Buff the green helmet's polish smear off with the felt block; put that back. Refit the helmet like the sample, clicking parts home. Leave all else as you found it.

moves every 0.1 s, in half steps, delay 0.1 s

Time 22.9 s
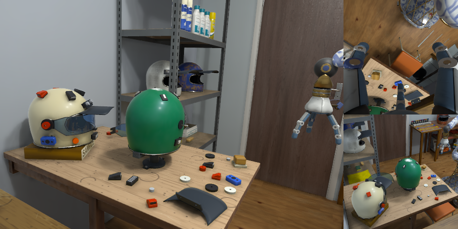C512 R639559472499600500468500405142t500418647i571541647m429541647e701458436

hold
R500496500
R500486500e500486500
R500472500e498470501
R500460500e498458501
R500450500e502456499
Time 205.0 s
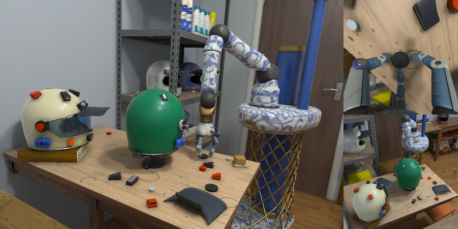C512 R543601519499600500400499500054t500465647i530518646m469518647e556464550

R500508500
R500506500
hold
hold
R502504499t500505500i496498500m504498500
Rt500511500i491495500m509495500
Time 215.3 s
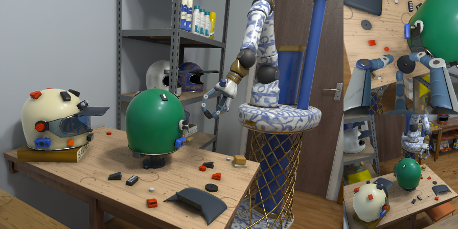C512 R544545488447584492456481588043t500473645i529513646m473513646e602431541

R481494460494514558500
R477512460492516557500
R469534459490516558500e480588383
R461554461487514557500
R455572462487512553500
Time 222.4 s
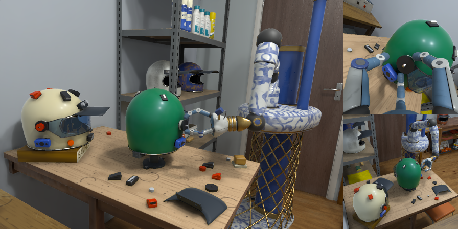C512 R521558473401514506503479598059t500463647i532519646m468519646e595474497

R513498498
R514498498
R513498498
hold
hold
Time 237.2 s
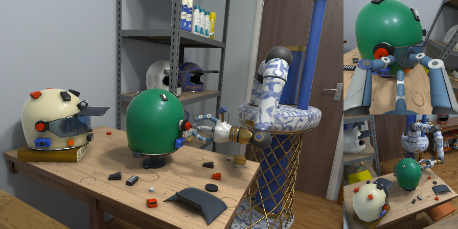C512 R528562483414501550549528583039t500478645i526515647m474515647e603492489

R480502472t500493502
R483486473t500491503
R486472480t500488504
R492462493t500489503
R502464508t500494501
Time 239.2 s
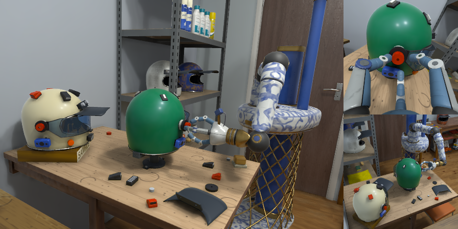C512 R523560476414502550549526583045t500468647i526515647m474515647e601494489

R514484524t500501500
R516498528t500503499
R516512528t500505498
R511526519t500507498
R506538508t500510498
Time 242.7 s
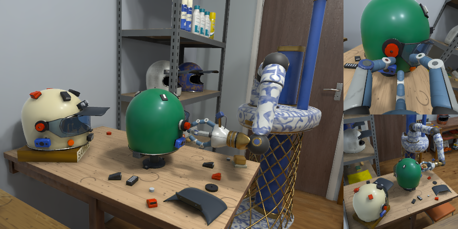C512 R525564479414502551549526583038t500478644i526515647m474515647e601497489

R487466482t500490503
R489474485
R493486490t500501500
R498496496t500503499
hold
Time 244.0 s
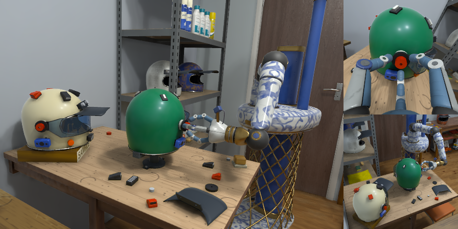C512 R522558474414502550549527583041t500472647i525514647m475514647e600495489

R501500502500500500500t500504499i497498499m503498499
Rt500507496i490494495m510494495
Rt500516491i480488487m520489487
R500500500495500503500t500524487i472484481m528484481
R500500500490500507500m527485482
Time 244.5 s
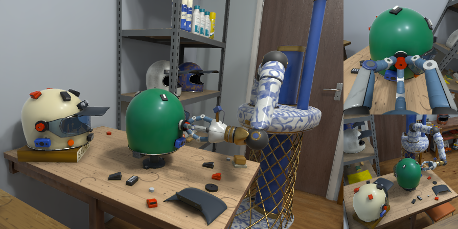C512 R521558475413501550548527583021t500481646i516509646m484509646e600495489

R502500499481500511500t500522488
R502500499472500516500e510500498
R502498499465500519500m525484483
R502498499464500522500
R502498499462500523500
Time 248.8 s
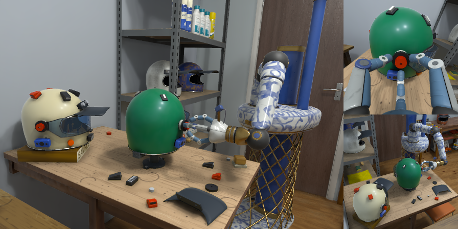C512 R522558474413502550548531582044t500470646i526515646m475515646e601495489

R516488528502500499500
R516488528
R516498530t500503500
R516512528
R512526521t500509499
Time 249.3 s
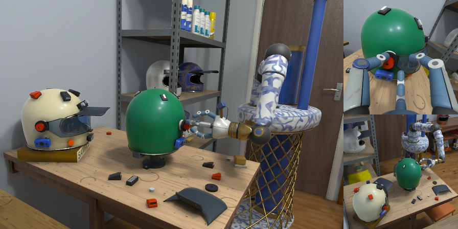C512 R526556481413501549548528583049t500462648i526515646m475515646e602488490

R506538513501502497500t500513497
R498546501t500518496
R492552488t500523495
R486548480t500530494
R487516482t500536493
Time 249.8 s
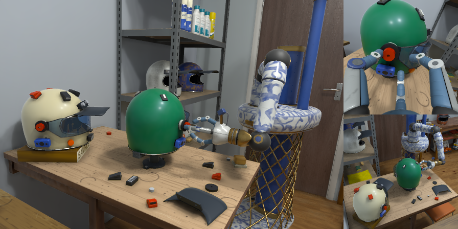C512 R526563480413501550548529583053t500456649i526515646m475515646e602493489

R490484483t500523493
R488474479t500510496
R488466479t500503498
R493462481t500496501
R498464490t500493502
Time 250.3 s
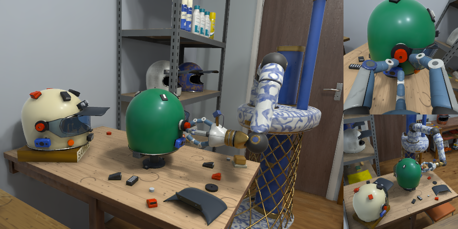C512 R522561475413503550549526583034t500484642i526515646m475515646e600496489

R498486501t500494502
Rt500493502
Rt500492503
Rt500493502
hold
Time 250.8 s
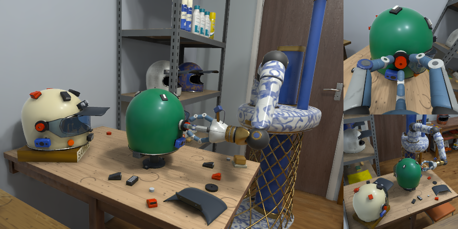C512 R522558474414502550549527583041t500474646i526515646m475515646e600495489

hold
hold
R498500501t500502500i498499500m502498500
R496500502501500502500t500507500i493496500m507496500
Rt500511500i490494500m510494500
R498500501t500511500i490494500m510494500
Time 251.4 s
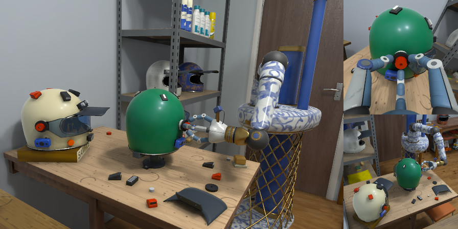C512 R522558474414501550549527583035t500475646i522513647m478513647e600495489

Rt500502500i497499499m503498499
Rt500507497i488494494m512493494
R501500502496500502500t500516491i478488486m522487486
R500500500489500505500t500521488i472484481m527484481
R500500500481500511500
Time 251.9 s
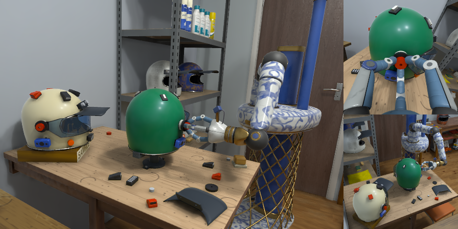C512 R521558475414501550548529583021t500482645i516509646m484509646e600495489

R502500499472500516500m526486482
R502500499466500521500i474485482
R502500499464500522500e512502497
R502500499462500523500
R502500499461500521500
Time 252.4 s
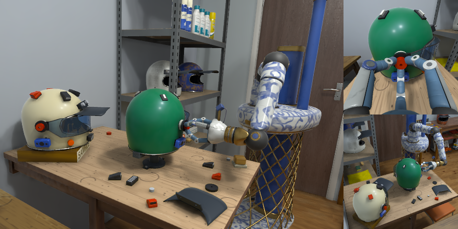C512 R521558474414501550541558570020t500482645i516509646m485509645e601496489

R502500499463500520500
R502500499467500518500
R502500499477500513500
R502500499486500509500
hold
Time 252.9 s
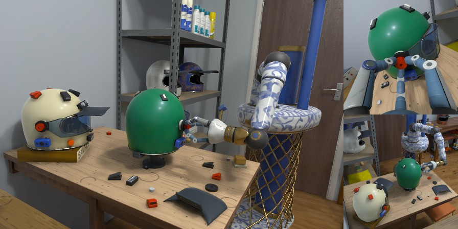C512 R521558474413501550530581550020t500482645i517509646m485509645e602495488

hold
R502500499500500500500
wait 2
Rt500510496i486492493m513492493
Rt500499500i499500500m501500500
Ri501500500m499500500
Rt500499500i501501500m499501500
Rt500499499i501501499m499501499
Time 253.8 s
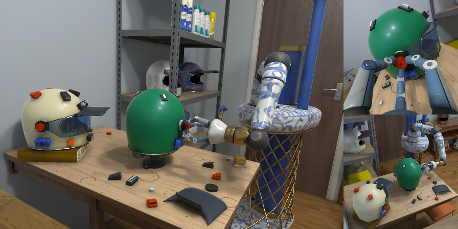C512 R522558474413501550529583548024t500480646i519510646m483510646e603496488

R501500502t500498499i501501499m498501499
Rt500491500i507504500m492504500
Rm492504501
Rt500494501i505504501
Rt500498501
hold
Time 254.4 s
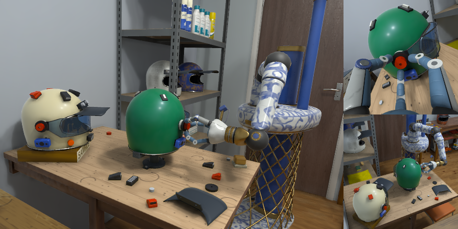C512 R522558474413501550529582549041t500471646i525514646m476514646e603496488

Rm499501500
hold
R502500499
R505500497
R507500497
R505498497
hold
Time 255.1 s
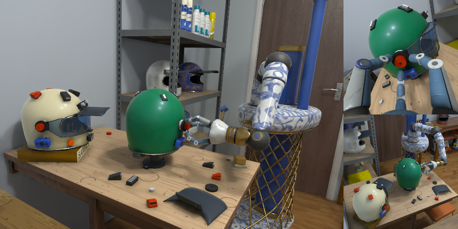C512 R523558474413501550529582549043t500470646i525515647m474515646e603496488

hold
R500500500
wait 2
R500500500523500487500
R498500501545500474500
R498500501553500468500
R498500501553500468500
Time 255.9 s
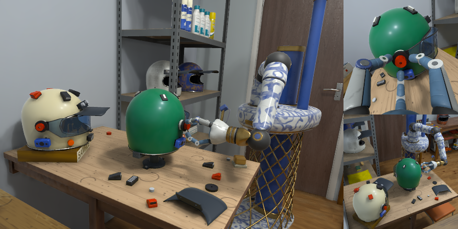C512 R523558474414501550536570561043t500470646i525515647m474515646e602496488

R498500501554500470500
R499498503551498471500
R504496514531498481500
R511492523512500492500
R516488528
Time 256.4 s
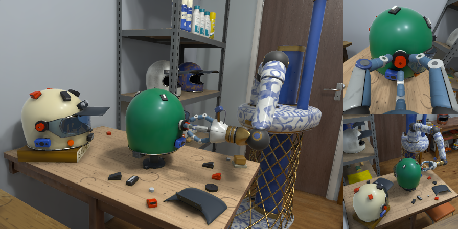C512 R523558475413501550548527583043t500470646i525515647m474515646e601494489

R516488528
R516498530
R516510528
R512526521t500509498
R507538514t500514497
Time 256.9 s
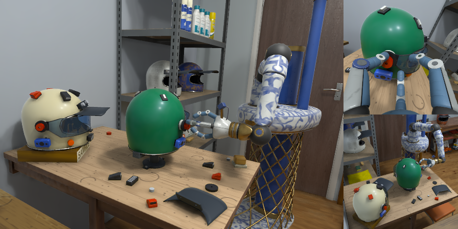C512 R527556481413501549548527584050t500460648i525515647m474515646e603488490

R499546503t500519496
R492552488t500525495
R487544482t500533494
R488510484t500535492
R489482481t500520493
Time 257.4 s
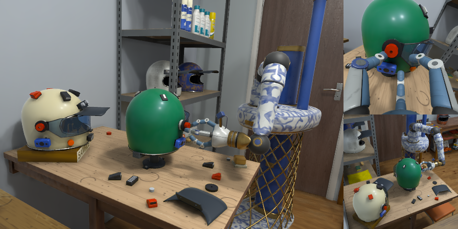C512 R525564479413501550548527583045t500468647i525515647m474515646e602496488

R488476479500500500500t500505498
R490468478t500498501
R493462481t500491503
R496464486t500488504
Rt500491503
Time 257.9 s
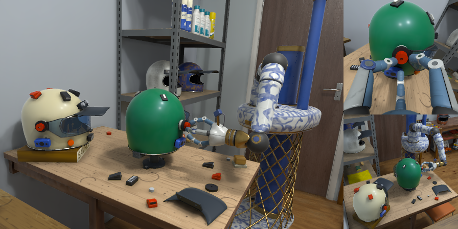C512 R523560474413502550549526583036t500481643i525515647m474515646e601496489

R496500500t500492502
hold
Rt500497501
hold
hold
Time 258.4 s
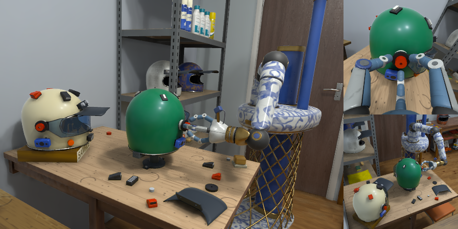C512 R522558474413501550549527583043t500470646i525515647m474515646e600495489

R498498501t500505500i495497500m504497500
R497498504t500511500i490494500m509495500
R497498504501500502500t500512500i489494500m510494500
Rt500511500i491494500m510494500
Rt500506498i492495497m507496497
Rt500511494i485491491m514492492
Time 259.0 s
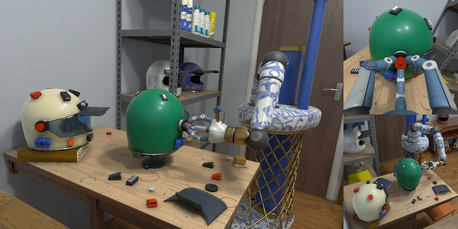C512 R522558474413500550548527583023t500481647i517510648m483510647e600495489

R500500500495500503500t500515491i480488486m519489487
R500500500489500505500t500516492i480488487m519489488
R502500499481500511500t500516492i480488487m519489488
R502500499472500516500t500517491i478488485m520488487
R502500499465500519500t500518490i476487484m522487486
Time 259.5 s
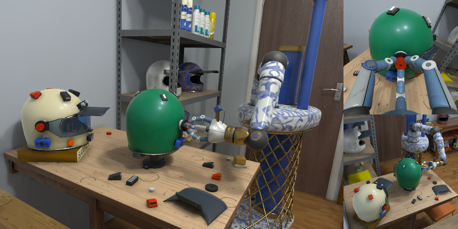C512 R521558475413500550547535581020t500482646i516509646m484509646e600495489

R502500499463500520500t500520489i474486482m524486484
R502500499462500523500t500521488i473485481m525485483
R502500499462500523500e510502498
R502500499464500522500
R504500498467500518500
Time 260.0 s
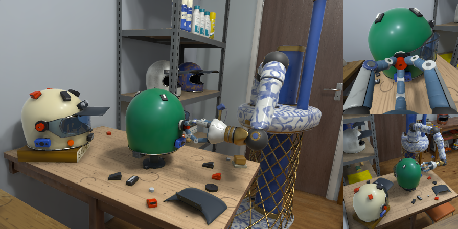C512 R521558475413501550537568563020t500482646i515509646m484509646e601495489

R502500499476500514500
R502500499486500509500
R502500499493500503500
hold
hold
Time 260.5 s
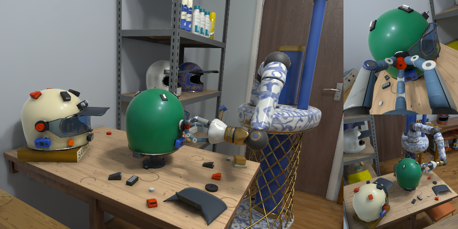C512 R521558475414501550529582549020t500482646i515509646m484509646e602495488

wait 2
Rt500511495i485492492m513492493
Rt500499500i499500500m501500500
Ri501500500m499500500
R502500499t500499500i501501500m499501500
Rt500499499i501501499m499501499
Rt500498499i501501499m498501499
Rt500491500i508505500m493504500
Rm493504501
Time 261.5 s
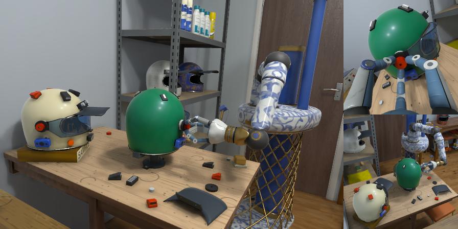C512 R522558474413501550529583548026t500479646i518510646m482511646e602495488

Rm494503501
hold
hold
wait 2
R504500498m499500500
R505500497
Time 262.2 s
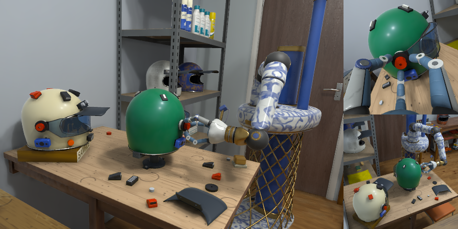C512 R522558474413501550529583548043t500471646i526515647m475515646e602495488

R507498497
R505498497
hold
hold
R500500500
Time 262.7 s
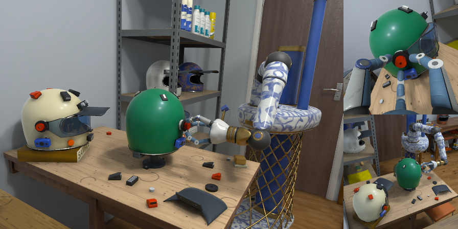C512 R523558474414501550529583548044t500471646i526515647m474515646e603495488

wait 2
R498500501523500487500
R498500501545500474500
R498500501554500470500
R496500502554500470500
R496500502554500470500
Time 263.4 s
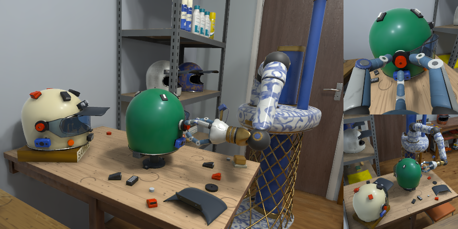C512 R523558474414501550542557571044t500471646i526515647m474515646e602495488

R500500504552500469500
R507496514533500480500
R511490523
R514486529
R516488528
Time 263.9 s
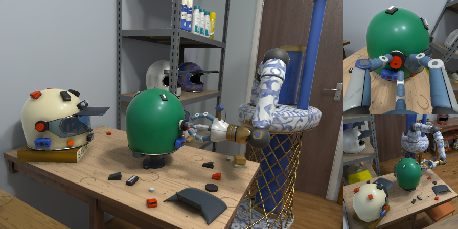C512 R524557477413501550548526583044t500469646i526515647m474515646e601492489

R516498530t500502500
R516512528t500505499
R512526521t500507499
R506538513t500511498
R497548499t500515497
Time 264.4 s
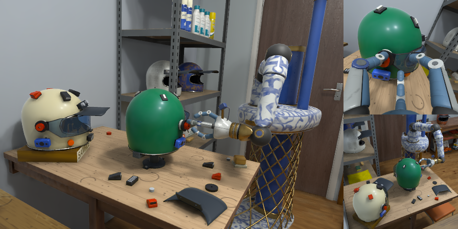C512 R528556483413499550548529583051t500460648i526515647m474515646e603488489

R490554485t500517496
R483552473t500519496
R493506494502500499500t500519495i502501500m498502500
R500494509504502503500t500526494
Rt500527493m498501500
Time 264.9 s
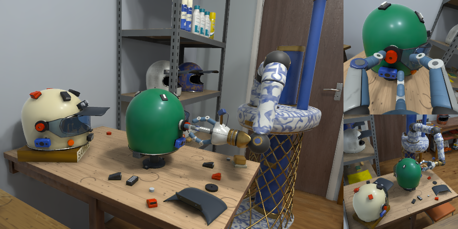C512 R525559480413496550545535582053t500458649i527515647m473516646e602494488

Rt500525492i501501500
Rt500524492
Rt500523492
R502512504502502495500t500523492
R500514500t500523492
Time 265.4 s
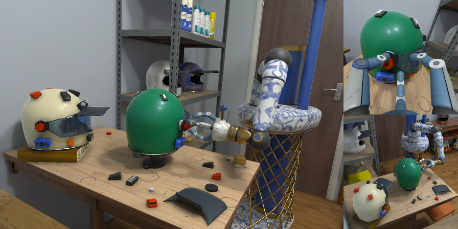C512 R526557481414495550546535582050t500466647i528516647m472516647e603492489

R497516495501500493500
R496518486
R494520483502500490500t500516494
R492524479502500490500t500513495
R491526476502498490500t500509496
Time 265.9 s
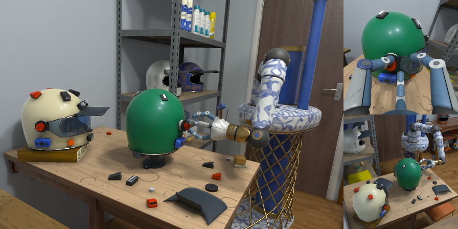C512 R524556479414498551547536580043t500477644i528516647m472516647e602492489

R491528476502498490500t500507497
R494518487503500492500t500509497
R499504494t500507497
Rt500504498
R502502499499500498500t500501499
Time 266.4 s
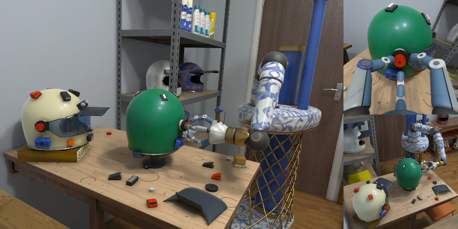C512 R522559475414502551548534581043t500477644i528516647m472516647e600496489

Rt500499500
Rt500498501
Rt500497501
Rt500496501
Rt500494501
Rt500495501
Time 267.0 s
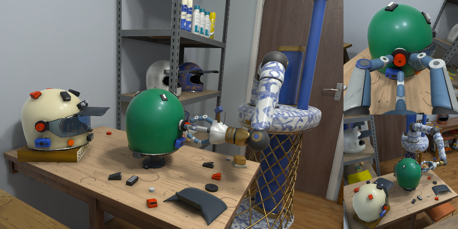C512 R523559475414503551549534581046t500472645i528516647m472516647e600495489

R499500498502500499500t500499501i498499500m501499500
R496496497528498484500t500503501i495497500m504498500
R496492497561498469500
R496492497578498459500t500504500i495497500m504498500
R499496498580498455500t500504500m504498500
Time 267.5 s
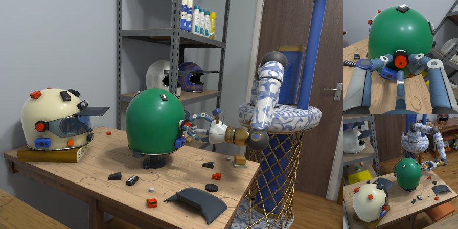C512 R522558474414501550550501586041t500472647i524514647m475514647e600495489

R500498500581500452500t500505499i494496498m506497498
R500500500581500452500t500501500i499499500m501500500
R500500500581500452500t500503499i496498499m503498499
R500500500582500454500t500500501i502501501m500500501
R500500500582500454500m500500501
